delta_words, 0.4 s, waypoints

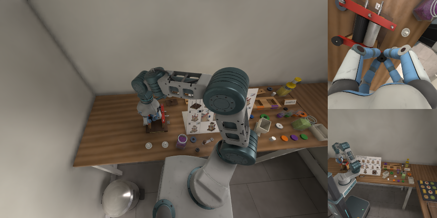R -75 577 341, 2 100 -2, -28 -1 -96, 18, tips 0 -20 156, 18 0 156, 0 18 156, -20 0 156. Base. Head 10 55. Camera 767, 0 82 57, 100 0 0

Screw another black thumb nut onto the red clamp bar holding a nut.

R left 20 down 14 away 2 ccw 4 close 15t500511495i481501489m500480489r518500491
